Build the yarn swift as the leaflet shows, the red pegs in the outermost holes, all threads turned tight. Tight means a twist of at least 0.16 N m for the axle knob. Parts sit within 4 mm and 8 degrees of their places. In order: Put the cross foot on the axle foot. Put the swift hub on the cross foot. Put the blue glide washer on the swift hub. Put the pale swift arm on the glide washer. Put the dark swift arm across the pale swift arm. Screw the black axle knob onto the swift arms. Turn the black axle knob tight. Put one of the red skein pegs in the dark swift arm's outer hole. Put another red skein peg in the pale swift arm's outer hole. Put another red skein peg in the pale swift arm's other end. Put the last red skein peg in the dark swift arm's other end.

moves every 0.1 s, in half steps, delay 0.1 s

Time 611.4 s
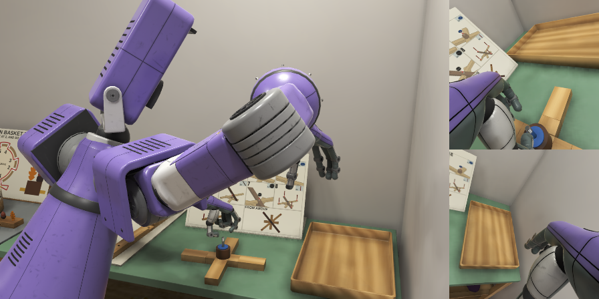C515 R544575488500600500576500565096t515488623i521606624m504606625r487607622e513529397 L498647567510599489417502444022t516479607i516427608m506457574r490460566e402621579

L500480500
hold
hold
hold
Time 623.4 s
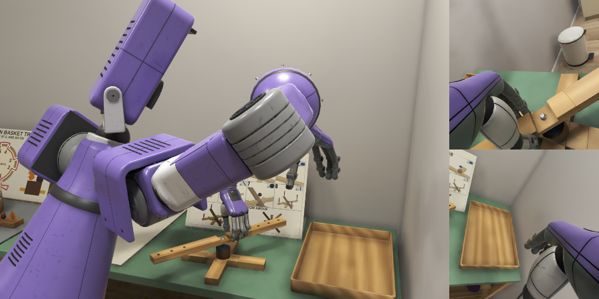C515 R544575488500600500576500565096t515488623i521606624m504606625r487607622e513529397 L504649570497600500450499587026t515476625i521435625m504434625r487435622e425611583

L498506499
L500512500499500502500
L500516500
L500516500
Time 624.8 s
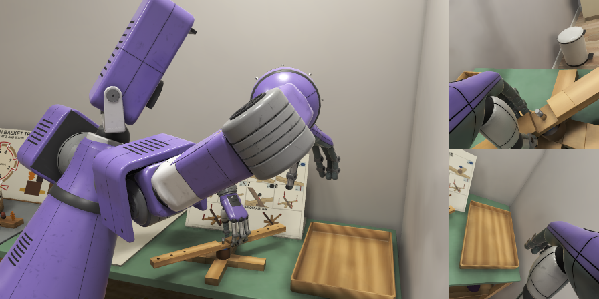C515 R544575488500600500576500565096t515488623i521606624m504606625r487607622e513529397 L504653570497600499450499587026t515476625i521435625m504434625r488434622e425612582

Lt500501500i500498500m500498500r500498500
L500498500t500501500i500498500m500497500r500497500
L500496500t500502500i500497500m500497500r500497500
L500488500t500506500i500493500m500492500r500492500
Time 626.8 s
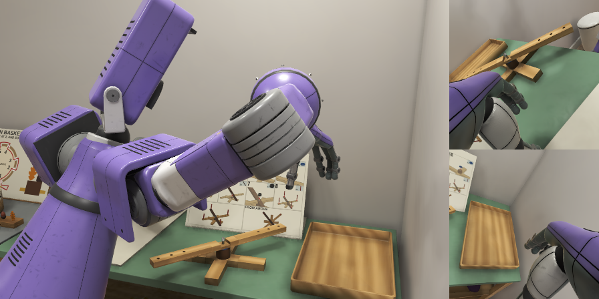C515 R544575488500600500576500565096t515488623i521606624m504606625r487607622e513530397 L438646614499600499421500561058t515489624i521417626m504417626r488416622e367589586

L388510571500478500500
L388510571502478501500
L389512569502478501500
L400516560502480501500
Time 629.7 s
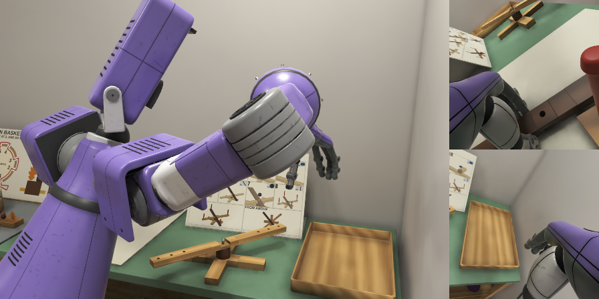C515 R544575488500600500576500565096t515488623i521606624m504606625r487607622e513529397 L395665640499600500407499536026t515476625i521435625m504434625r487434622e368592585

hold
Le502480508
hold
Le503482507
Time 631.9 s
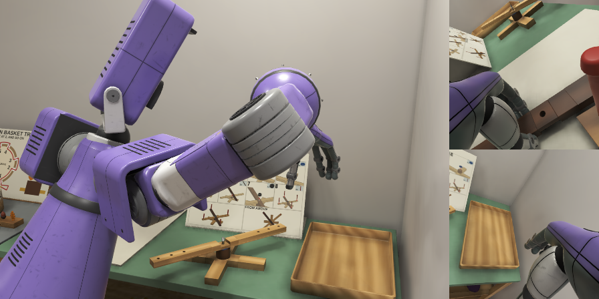C515 R544575488500600500576500565096t515488623i521606624m504606625r487607622e513529397 L395664640499600500407499536026t515476625i521435625m504434625r488434622e371581589

L527448482
L554440464500498500500
L579452445498492499500
L597466433498486499500
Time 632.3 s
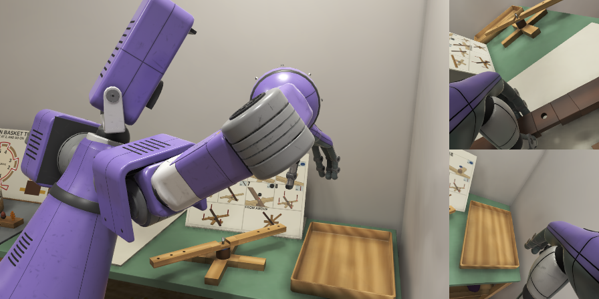C515 R544575488500600500576500565096t515488623i521606624m504606625r487607622e513529397 L403654635499600500406499535026t515476625i521435625m505434625r488434622e363575586

L602476429498478499500
L602480429498472499500
L602482429498470499500
L603482428498470499500
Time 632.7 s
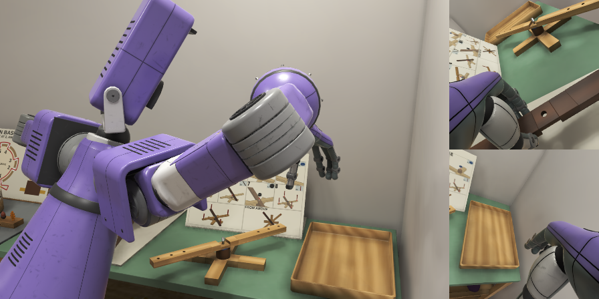C515 R544575488500600500576500565096t515488623i521606624m504606625r487607622e513529397 L424650621499600500402499519026t516476625i521435625m504435625r488435622e356571581

L602482429498470499500
L603482428498470499500
L602482429498470499500
L602480429498468499500
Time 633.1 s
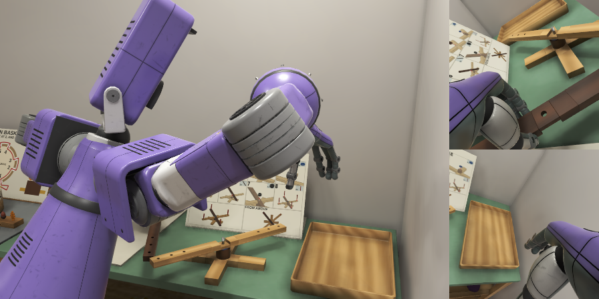C515 R544575488500600500576500565096t515488623i521606624m504606625r487607622e513529397 L443647608499600500400499500026t516476625i521435625m504435625r488435622e357571582

L601480431498468499500e557514537
L604482430499468497500
L604480433501468498500
L603484428498468499500
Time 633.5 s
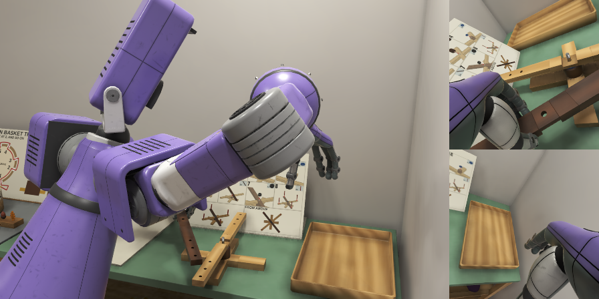C515 R544575488500600500576500565096t515488623i521606624m504606625r487607622e513529397 L467642592500600499403499476026t516476625i521435625m504435625r488435622e368574589

L604482430498468499500t501469489m500511496
L597488433498470499500e628524525
L586500442500476500500
L566514453500482500500
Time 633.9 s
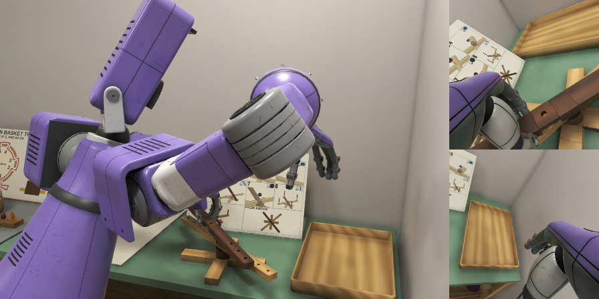C515 R544575488500600500576500565096t515488623i521606624m504606625r487607622e513529397 L488640578500600499410499456026t516476625i521435625m504435625r488435622e393580597

L534528475500488500500
L511530491
L500520500
hold
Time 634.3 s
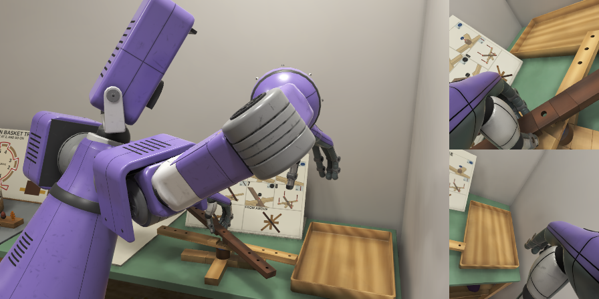C515 R544575488500600500576500565096t515488623i521606624m504606625r487607622e513529397 L494645574500600499414499449026t516476625i521435625m504435625r488435622e406585597

Lt500469489
hold
hold
L497500501495502494500
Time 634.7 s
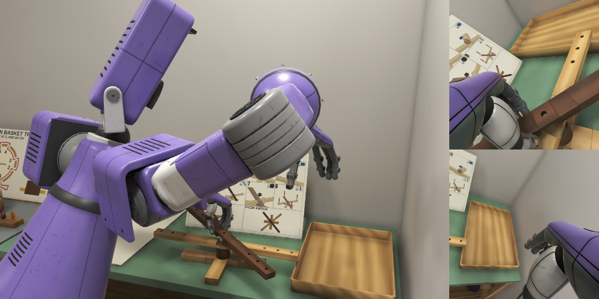C515 R544575488500600500576500565096t515488623i521606624m504606625r487607622e513529397 L494645574500600499414499449026t516476625i521435625m504435625r488435622e406585596

L496502502490504490500
L494502501490504490500
L496500502491504492500
hold
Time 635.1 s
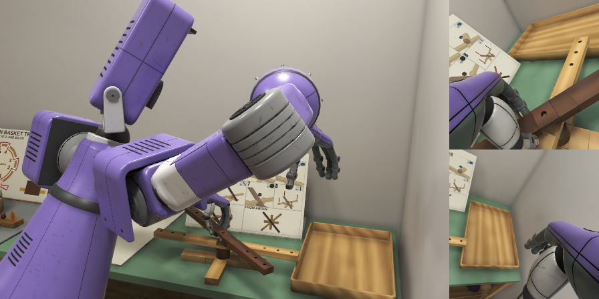C515 R544575488500600500576500565096t515488623i521606624m504606625r487607622e513529397 L494646573505600493413501452026t516476625i521435625m504435625r488435622e402586596

hold
hold
hold
hold
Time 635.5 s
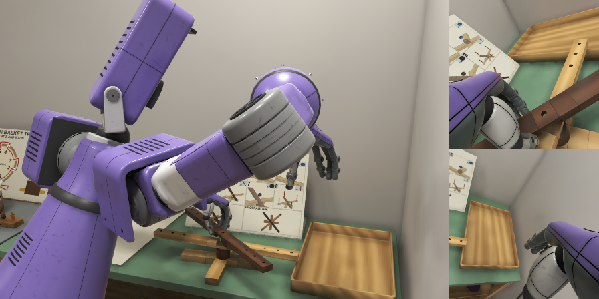C515 R544575488500600500576500565096t515488623i521606624m504606625r487607622e513529397 L494646574507599492412502452026t516476625i521435625m504435625r488435622e400586596

L501500498t499469489m501511495
L501504498
L501508498
L500508500
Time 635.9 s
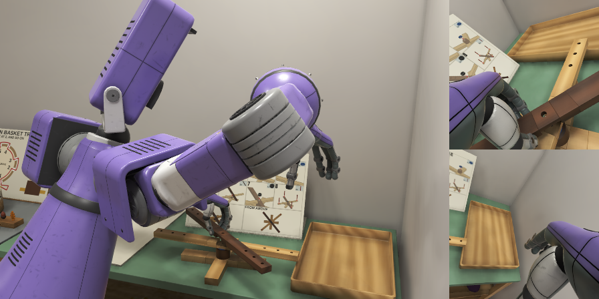C515 R544575488500600500576500565096t515488623i521606624m504606625r487607622e513529397 L494646573507599492412502452026t515476625i521435625m505435625r488435622e400586596

L500508500
L500508500
L500510500
L498510499
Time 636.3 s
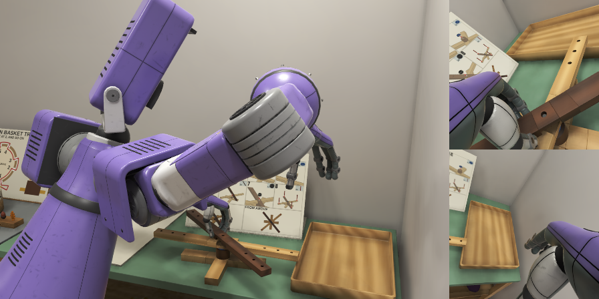C515 R544575488500600500576500565096t515488623i521606624m504606625r487607622e513529397 L494648573507599492412502452026t515476625i521435625m505435625r487435622e401587596

L498510499
L500498500
hold
hold
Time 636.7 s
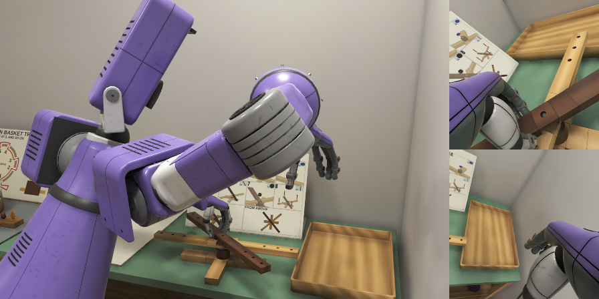C515 R544575488500600500576500565096t515488623i521606624m504606625r487607622e513529397 L494648574507599492412502452026t515476625i521435625m505435625r487434622e401587596

hold
hold
hold
L498504499501496503500
L498510499501494503500
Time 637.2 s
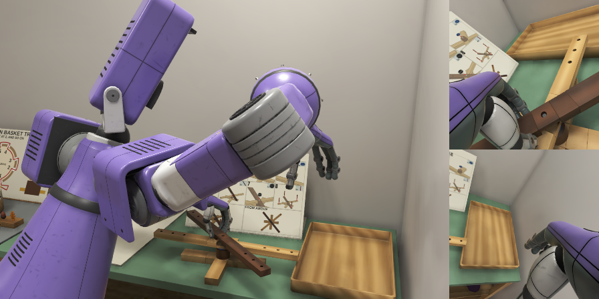C515 R544575488500600500576500565096t515488623i521606624m504606625r487607622e513529397 L494648574507599492412502452026t515476625i521435625m505435625r487434622e401587596

L498516499
L498522499
L497526498
L497528498t504468489i499516495m500509497
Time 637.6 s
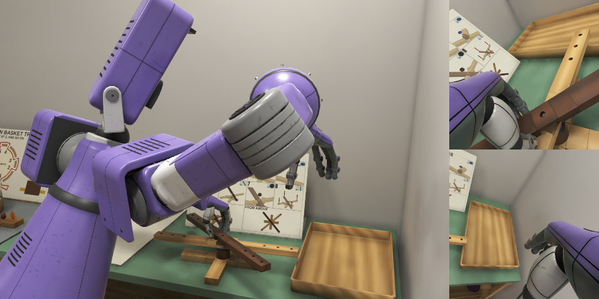C515 R544575488500600500576500565096t515488623i521606624m504606625r487607622e513529397 L494649574506600493413502450026t514476624i521435625m505435625r487434622e401588596

L497530498
hold
hold
L499532497504498508500
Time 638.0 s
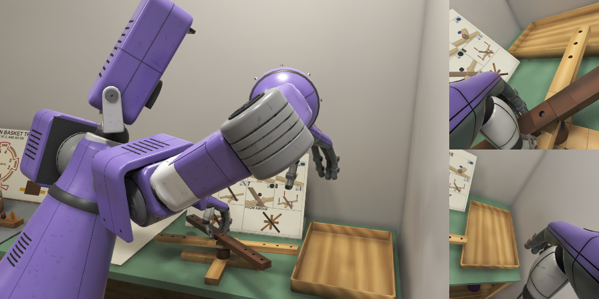C515 R544575488500600500576500565096t515488623i521606624m504606625r487607622e513529397 L494649574506600492413502450026t514476624i520435625m505435625r487435622e401588596

L499536497510496514500
L499542497508496513500
L497548498
L497554498
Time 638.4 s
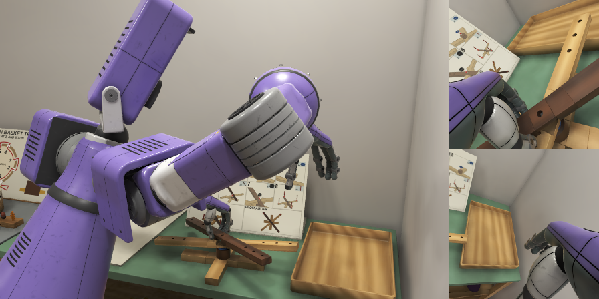C515 R544575488500600500576500565096t515488623i521606624m504606625r487607622e513529397 L494650573501600497414499449026t514476624i520436625m505435625r487435622e405588596

L496558499
L505502503500500500500
hold
hold
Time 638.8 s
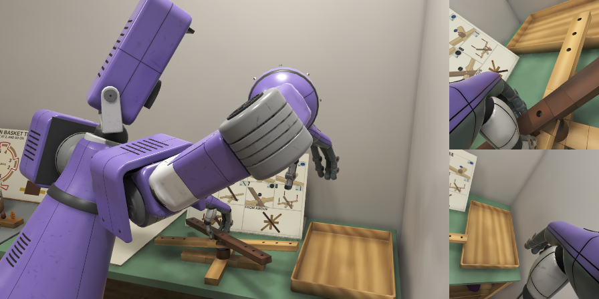C515 R544576487500600500576500565096t515488623i521606624m504606625r487607622e513529397 L494650573499600496414497449026t514476624i520435625m505435625r487435622e406588596

R498498499 L497506501
hold
hold
L500500500
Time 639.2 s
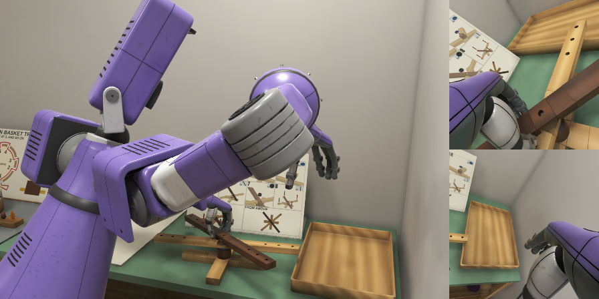C515 R544575488500600500576500565096t515488623i521606624m504606625r487607622e513529397 L495649574500600497414499449026t515476624i520435626m505435625r488435622e406589596

L500492500
L500488500
L502488501t501469489i500517494
hold
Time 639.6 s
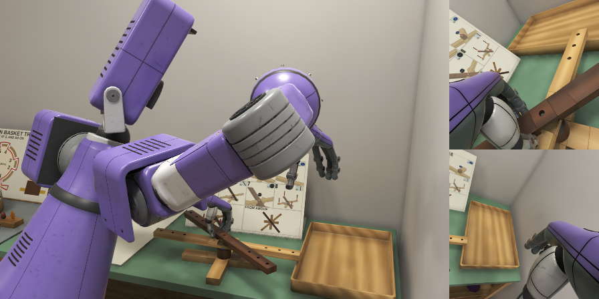C515 R544575488500600500576500565096t515488623i521606624m504606625r487607622e513529397 L495648574500600497414499449026t515476624i520435626m505435625r488435621e406588596

L500498500
hold
hold
hold
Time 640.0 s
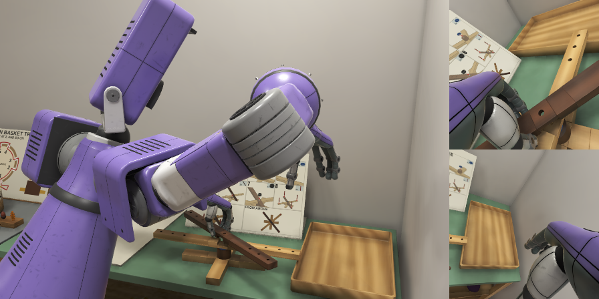C515 R544575488500600500576500565096t515488623i521606624m504606625r487607622e513529397 L495647574500600497414499449026t515476624i520435626m505435625r488435622e406588596

L500498500501502503500
L499496497503508507500
L499496497503508507500
L500500500
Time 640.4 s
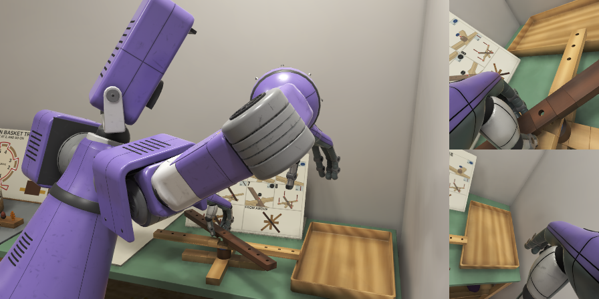C515 R544575488500600500576500565096t515488623i521606624m504606625r487607622e513529397 L495647574499600497414498450026t515476624i520435626m505435625r488435622e406587596

L500506500501502503500
L500508500t500469489
L500510500500500500500
L500510500
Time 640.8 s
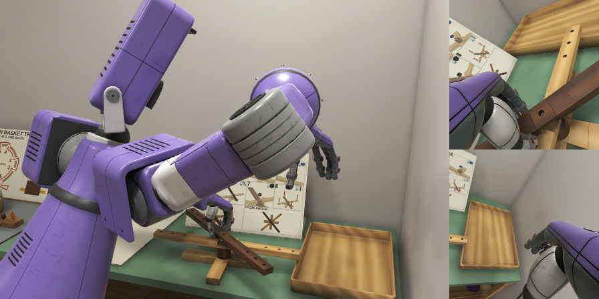C515 R544575488500600500576500565096t515488623i521606624m504606625r487607622e513529397 L495648573496600499412496453026t515476624i520435626m505435625r488435622e407587596

L498510499
L500508500
L498512499
L500498500
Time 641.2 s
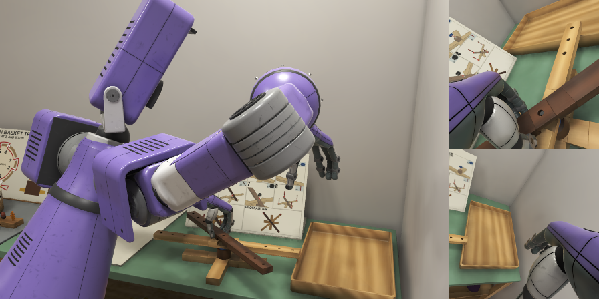C515 R544575488500600500576500565096t515488623i521606624m504606625r487607622e513529397 L495649574496600499412496453026t515476624i520435626m505435625r488435622e407588596

hold
hold
hold
hold
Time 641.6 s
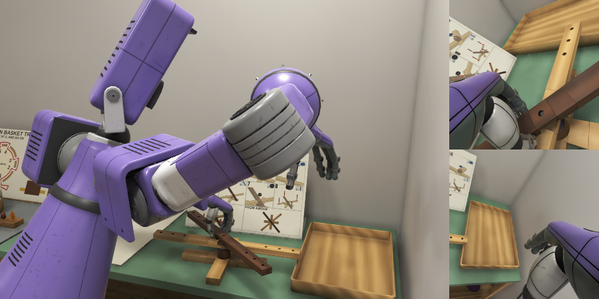C515 R544576488500600500576500565096t515488623i521606624m504606625r487607622e513529397 L495649574496600499412496453026t514476624i520435626m505435625r488435622e407588596

hold
L499506497500498500500
L499510497501496498500
R500500500 L499516497
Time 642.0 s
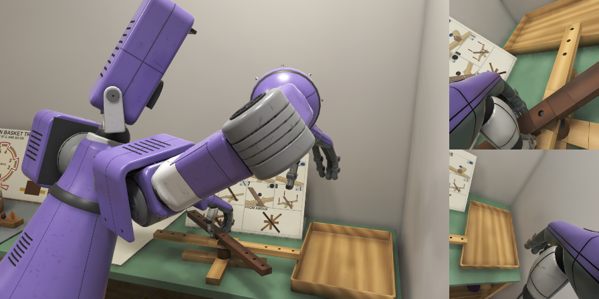C515 R544575488500600500576500565096t515488623i521606624m504606625r487607622e513529397 L495649574496600499412496452026t514476624i520435626m505435625r487435622e407588596

L499524497
L498528499
L497530498t505468489m500509497r500505499
L497532498
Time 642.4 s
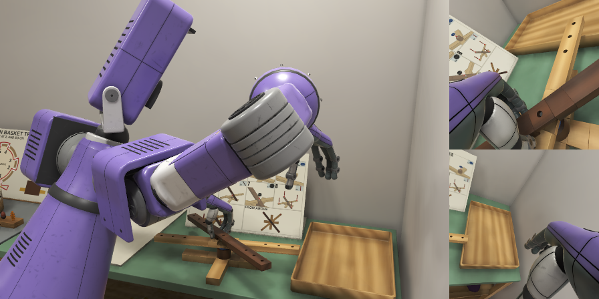C515 R544575488500600500576500565096t515488623i521606624m504606625r487607622e513529397 L495650574497600499413497451026t512476624i520435625m504435625r487434622e408589595

L497532498
hold
L498532499
hold
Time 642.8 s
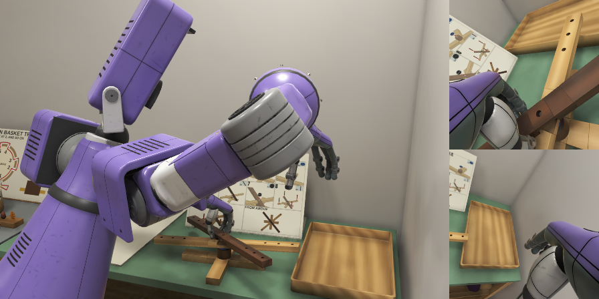C515 R544575488500600500576500565096t515488623i521606624m504606625r487607622e513529397 L495650573497600499413497451026t512477624i520436625m504435625r487435622e408589595

L497532498
L497532498502498501500
L498536496510496507500
L499540494518494512500
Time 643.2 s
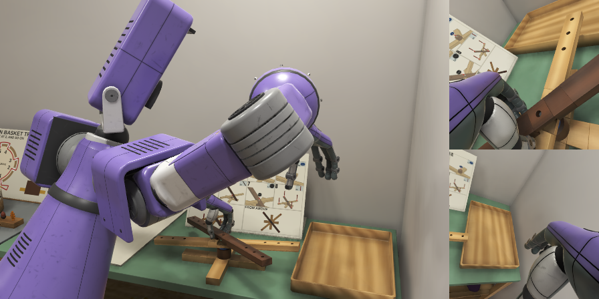C515 R544575488500600500576500565096t515488623i521606624m504606625r487607622e513529397 L495650573496600500413497450026t512477624i520436625m504435625r487435622e408589595

L499546494515496510500
L497552498
L493556500
L502502504
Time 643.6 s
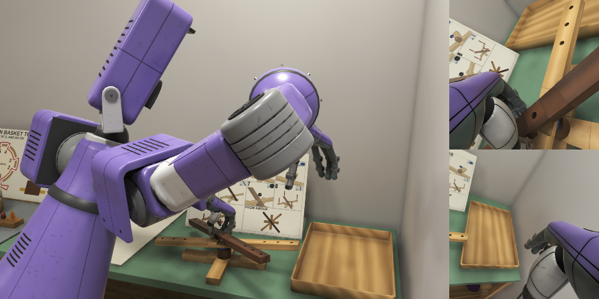C515 R544575487500600500576500565096t515488623i521606624m504606625r487607622e513529397 L496650573490599508414496448026t508477623i520437625m504435625r487434622e414591595

L502502504500500500500
hold
hold
L500504500
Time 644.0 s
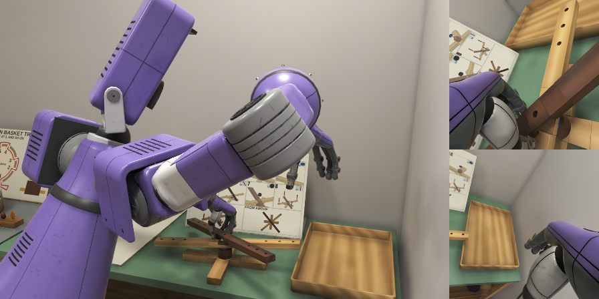C515 R544575488500600500576500565096t515488623i521606624m504606625r487607622e513530397 L496650573489599507415495448026t512477624i520436625m504435625r487435622e415591595

R502502501 Lt505468490
hold
hold
L500496500
